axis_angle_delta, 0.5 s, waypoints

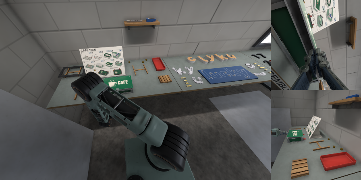R 516 206 73, 95 -30 -1, 2 2 100, 2. Base. Head -8 50. Camera -4 124 690, 63 -9 -77, -15 -99 0

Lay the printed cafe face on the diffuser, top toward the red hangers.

position: 0.0 -0.1 -0.2; rotation: 0.38 0.52 0.76 0.6; gripper: 0.0
base: 0.0 0.0 0.0
